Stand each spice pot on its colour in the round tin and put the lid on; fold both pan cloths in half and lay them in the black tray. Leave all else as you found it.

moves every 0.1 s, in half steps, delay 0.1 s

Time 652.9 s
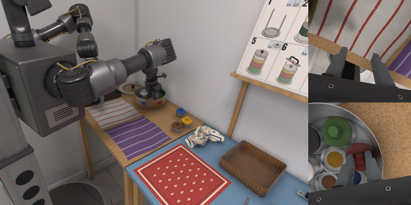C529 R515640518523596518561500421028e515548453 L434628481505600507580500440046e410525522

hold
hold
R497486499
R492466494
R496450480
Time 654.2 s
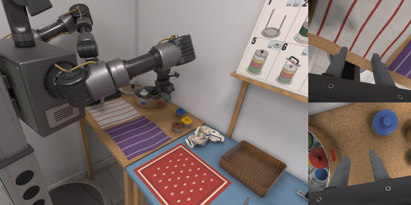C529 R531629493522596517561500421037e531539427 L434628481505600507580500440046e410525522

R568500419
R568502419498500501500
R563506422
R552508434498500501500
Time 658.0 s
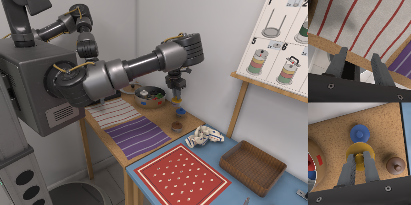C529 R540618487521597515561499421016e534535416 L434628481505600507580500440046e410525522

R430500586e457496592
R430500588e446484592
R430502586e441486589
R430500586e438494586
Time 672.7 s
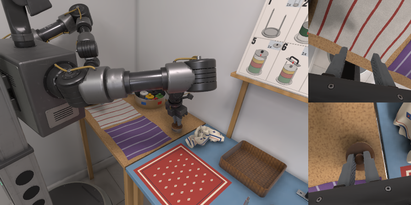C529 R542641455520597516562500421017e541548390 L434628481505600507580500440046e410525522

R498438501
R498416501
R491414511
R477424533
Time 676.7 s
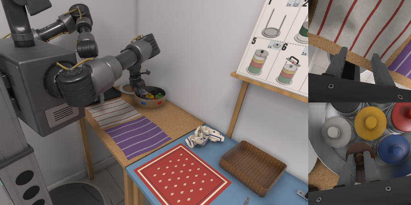C529 R489640528520597516562500421017e498547468 L434628481505600507580500440046e410525522

hold
hold
R499496498
R496478495
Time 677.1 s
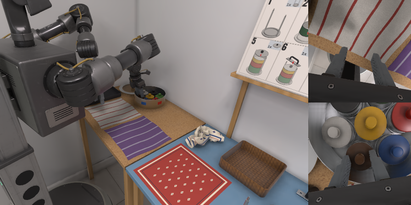C529 R489640528520597516562500421037e498547468 L434628481505600507580500440046e410525522

R492458490 L503500503
R500448475498498501500 L514498518500502500500
R511450456497496503500 L528494539
R531468435494494506500 L546490563500504500500
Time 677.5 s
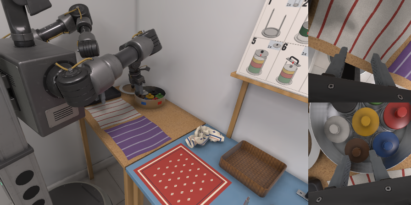C529 R488631525520597516562500422037e500542465 L436628483505600507579500439046e410525523

R547488419492492509500 L559488577500506500500
R555498410491490511500 L566484586500506500500
R555498410491490511500e567488423 L566482586502506499500e483494512
R552498414490492509500 L564478586501506497500e491492503
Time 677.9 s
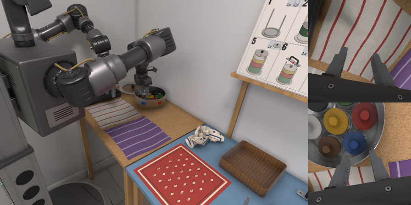C529 R498629508512599512567500426037e513537452 L448625500505600506577500436046e404525529

R545496420492492507500 L564474586501506497500e496492499
R534498438494494506500 L564474586499506498500
R525498456496496506500 L565478588500506500500
R514500479497498503500 L563482582502506499500
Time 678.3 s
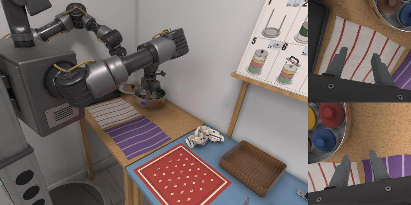C529 R507628493507599508571501429037e524535437 L462620518506600506574500433046e403524530

L559484577
R500500500 L545488561501504497500
L531492542
L516496522
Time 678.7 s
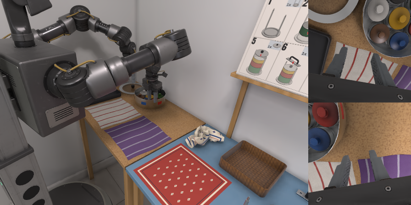C529 R508628491506600507571500430037e526535435 L473617533506600506572500430046e408527526

hold
hold
L499500498500500500500
hold
hold
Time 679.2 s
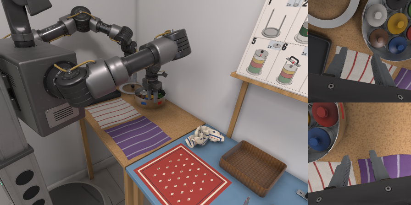C529 R508628491506600507571500430037e526536435 L475617534506600506571500430046e410528525

B499500500
B492500503
B479500509
B464500511
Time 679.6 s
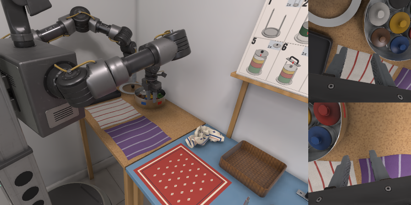C529 R506629492505600507573501431037e525536435 L472617535506600506573500431046e408528524

B453500511
B446500515
B442500518
B443500518
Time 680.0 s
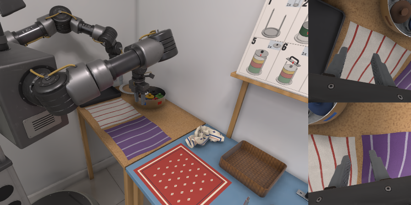C529 R490628483506600507576500435037e512535428 L454617524506600506576500435046e390528510

B450501517
B460501514
B473501510
B488501504
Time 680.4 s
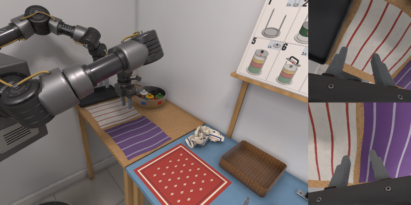C529 R474628470505600508579500439037e499536417 L435616509506600507580499440046e373528492

B498501496
L504506507 B501501487
B501501475
B500501463
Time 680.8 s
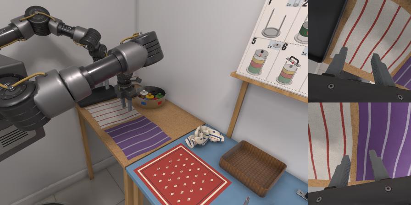C529 R474628467505600507579500438037e498536412 L436617506506600506579499438046e373528489

R499496492 L500496494 B500501452
R503498495500500500500 L503498495 B500501443
B500501435
R500502500 B500501430
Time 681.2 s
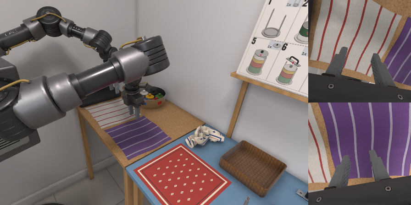C529 R486628449506600506569500428037e502535392 L454616493507600506569500428046e389528486

L501498497 B500501426
L499498498500502500500 B500501423
R499498498 B500501423
L500500500 B500501424
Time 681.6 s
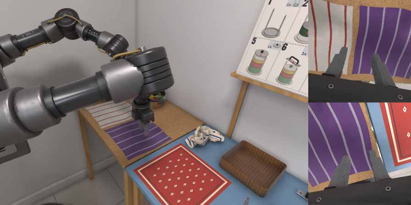C529 R500628415508600505549500413037e502535360 L480617466508600504548500413046e413528476

R500500500 B500501429
B500501434
B500501441
B500501450
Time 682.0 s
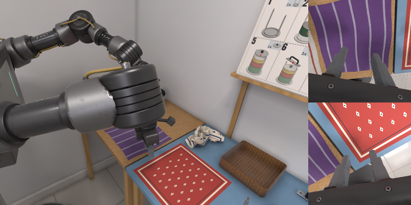C529 R505628384508600503529500404037e495536329 L497617438508600502529500404046e433528462

L499500503 B500501460
R499500504 B500501471
L497500505 B500501483
R500498506 L497500505500498500500
